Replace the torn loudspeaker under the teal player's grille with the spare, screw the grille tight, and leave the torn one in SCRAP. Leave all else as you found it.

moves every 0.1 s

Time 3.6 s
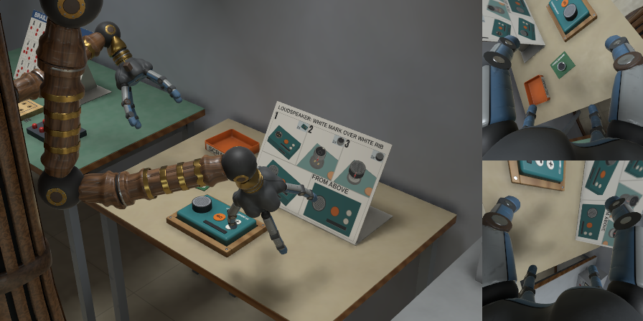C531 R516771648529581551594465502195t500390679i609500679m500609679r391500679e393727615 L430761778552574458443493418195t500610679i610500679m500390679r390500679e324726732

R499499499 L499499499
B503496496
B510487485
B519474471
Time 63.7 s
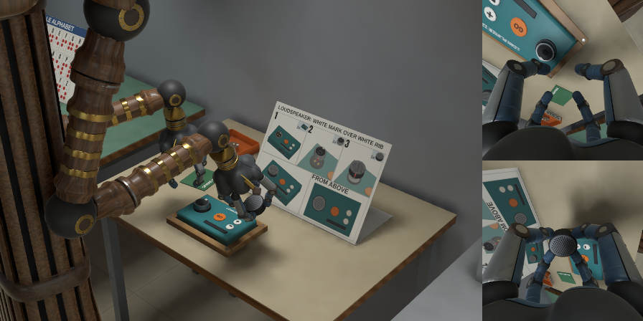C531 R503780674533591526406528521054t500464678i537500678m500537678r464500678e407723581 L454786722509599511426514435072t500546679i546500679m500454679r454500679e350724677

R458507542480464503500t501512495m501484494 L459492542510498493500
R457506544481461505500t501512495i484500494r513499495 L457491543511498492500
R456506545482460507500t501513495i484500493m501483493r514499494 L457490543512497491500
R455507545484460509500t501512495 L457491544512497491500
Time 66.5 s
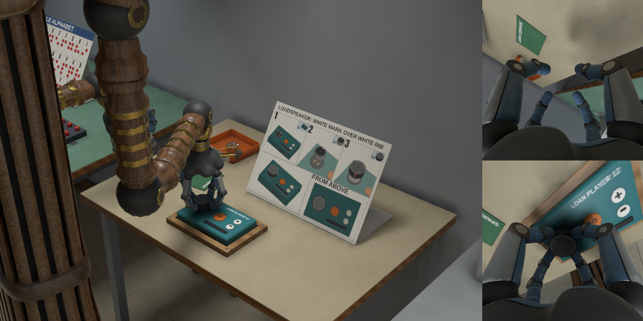C531 R468801708500600500441500419053t500464678i537500678m500537678r464500678e439729608 L419778761532586540438551440072t500546679i546500679m500454679r454500679e321707662

R500500499500515500500
R499500499500527499500
R499500499500537499500
R500500498500544500500
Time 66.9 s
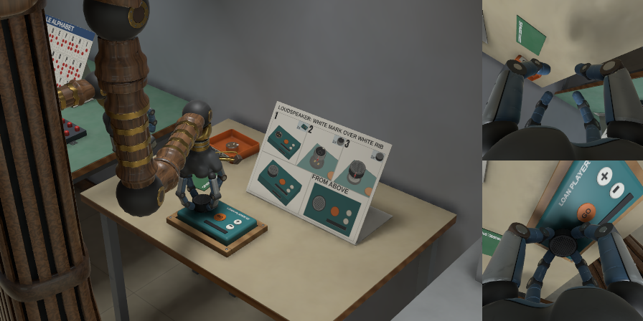C531 R468801708500600500415500447053t500464678i537499677m500537678r464500678e439729608 L419778761532586540438551440072t500546679i546500679m500454679r454500679e321707662

R500500499500546500500
R500499499500546500500
R500499499500546500500 L500499498
R500499499500546500500
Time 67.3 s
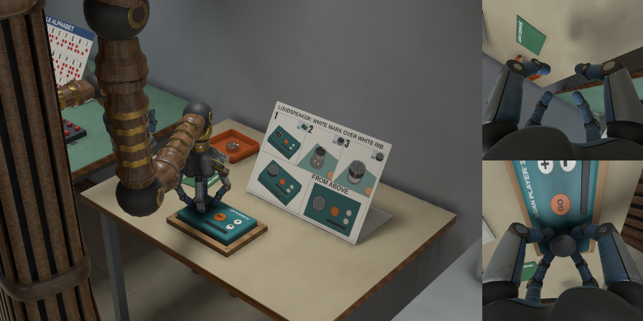C531 R468801708500600500401500515053t500464678i537499677m500537678r464500678e439729608 L419778761532586540438551440072t500546679i546500679m500454679r454500679e321707662

R500499499500546500500t501512495i485502494m501482493r514499494
R500499499500547500500
R500499499500547500500
R500499499500546500500
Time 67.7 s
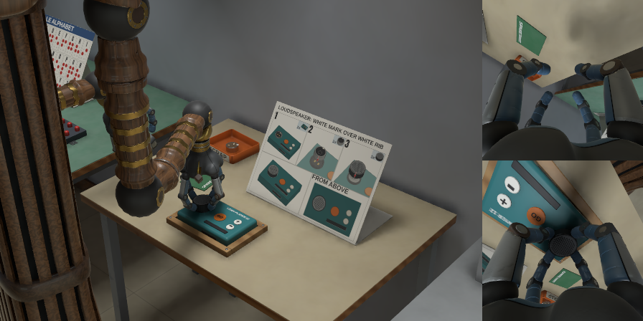C531 R468801708500600500436500577053t500464678i537499678m500537678r464500678e439729608 L419778761532586540438551440072t500546679i546500679m500454679r454500679e321707662

R500499499500546500500
R500499499500547500500
R500499499500547500500
R500499499500546500500
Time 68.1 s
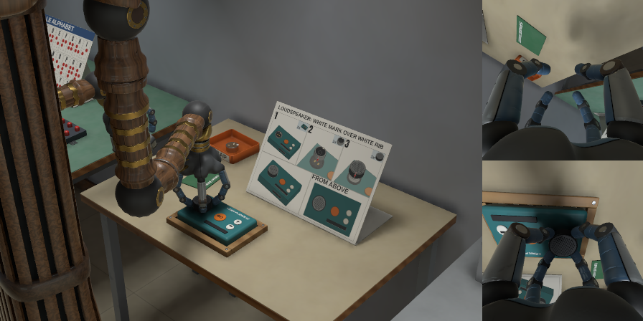C531 R468801708500600500502500600053t500464678i537499678m500537678r464500678e439729608 L419778761532586540438551440072t500546679i546500679m500454679r454500679e321707662

R500499499500546500500
R500499499500546500500
R500499499500546500500t501512495i485503494r514498494
R500499499500546500500
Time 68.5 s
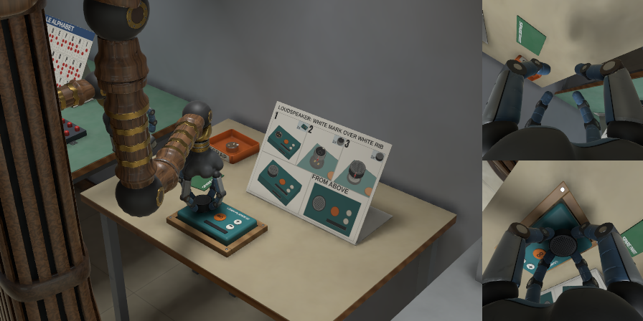C531 R467801708500600500567500574053t500464678i537499678m500537678r464500678e439729608 L419778761532586540438551440072t500546679i546500679m500454679r454500679e321707662

R500499499501547500500
R501499499501547500500
R501499499500546500500
R501499499500546500500
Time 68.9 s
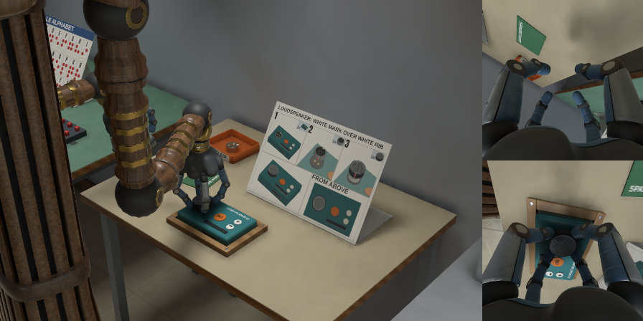C531 R467802708500600500599500512053t500464678i537499678m500537678r464499678e439729608 L419778761532586540438551440072t500546679i546500679m500454679r454500679e321707662

R501499499500546500500
R501499499500547500500
R501499499500547500500
R501499498500544500500
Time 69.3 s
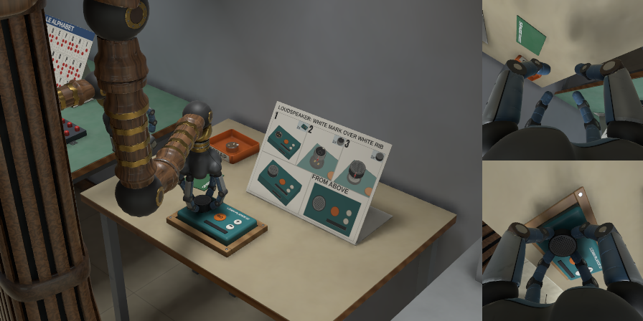C531 R467802708500600500582500443053t500464678i537499678m500537678r464499678e439729608 L419778761532586540438551440072t500546679i546500679m500454679r454500679e321707662

R501499498500540499500
R501499498500530499500
R501499498500519500500
R501499498500509500500
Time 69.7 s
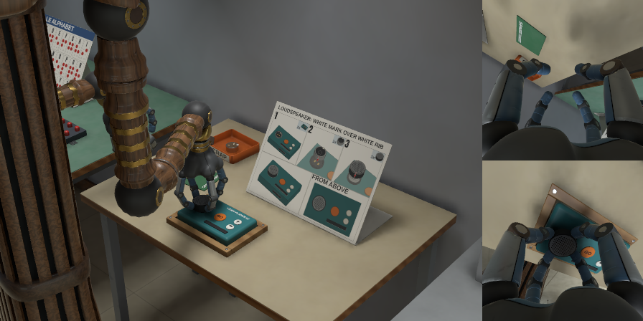C531 R467802708500600500548500412053t500464678i537499678m500537678r464499678e438729608 L419778761532586540438551440072t500546679i546500679m500454679r454500679e321707662

R501499498500503500500
hold
hold
R500499499500500500500
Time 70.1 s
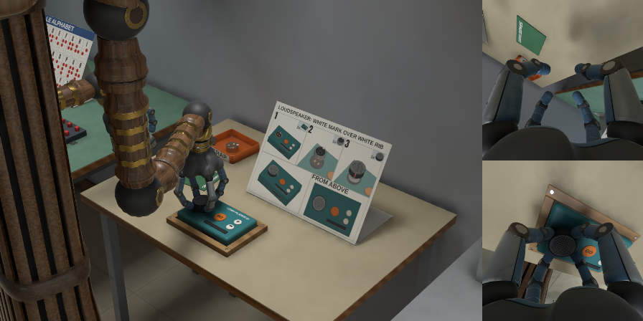C531 R467802708500600500545500411053t500464678i537499678m500537678r464499678e439729608 L419778761532586540438551440072t500546679i546500679m500454679r454500679e321707662

hold
hold
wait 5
Rt501511496i487503496m501485494r512500496
R501499498500499500500t500504498i495501498m500493497r505500498
